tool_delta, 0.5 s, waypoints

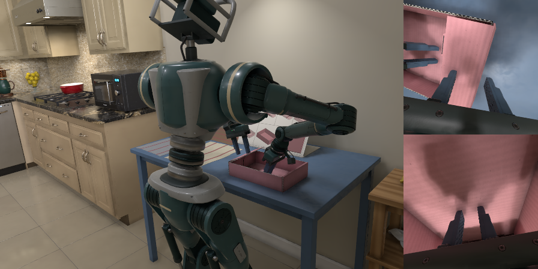R 254 557 1273, -28 91 29, -72 1 -70, 26. L 159 485 1366, 21 95 -22, -66 30 69, 51. Base. Camera 1374, -2 28 96, 100 7 0

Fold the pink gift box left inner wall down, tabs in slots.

R504501508500501500501 L500501524487500500492 B500500500
